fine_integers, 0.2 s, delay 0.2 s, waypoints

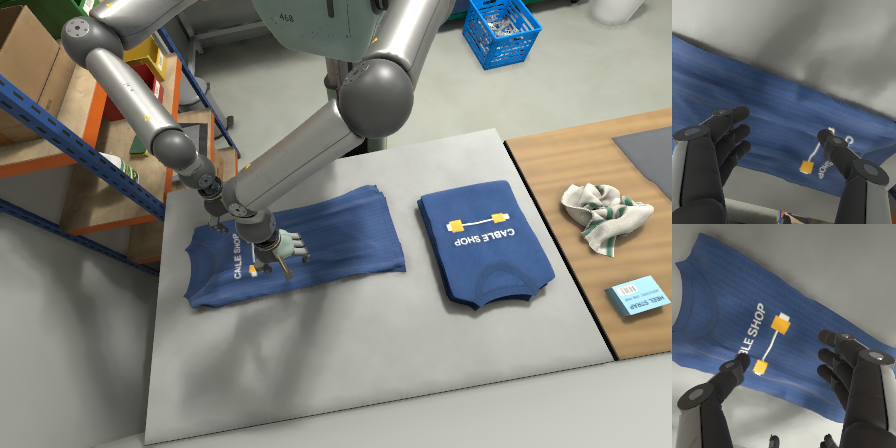R 521 -111 947, 0 0 -100, -92 38 0, 78, tips 0 -49 145, 23 47 147, 0 47 147, -23 47 147. L 582 74 941, 0 -1 -100, 78 -63 0, 78, tips 0 49 145, 23 -47 147, 0 -47 147, -23 -47 147. Base. Camera 732 377 1709, -35 -26 -90, -40 91 -10
52136,-11139,94698,17419,-26105,45,7849,0,-4892,14481,2303,4696,14674,0,4728,14662,-2303,4719,14662,58183,7411,94137,28301,13514,-40,7810,0,4875,14528,2303,-4706,14679,0,-4705,14673,-2303,-4701,14663,0,0,0

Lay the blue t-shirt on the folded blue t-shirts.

49991,-9338,93859,15928,-27097,-68,7875,0,-4910,14476,2303,4722,14670,0,4713,14656,-2303,4726,14658,58566,7472,93087,28775,12547,-131,7855,0,4851,14523,2303,-4675,14676,0,-4674,14670,-2303,-4665,14660,-1,2,-1
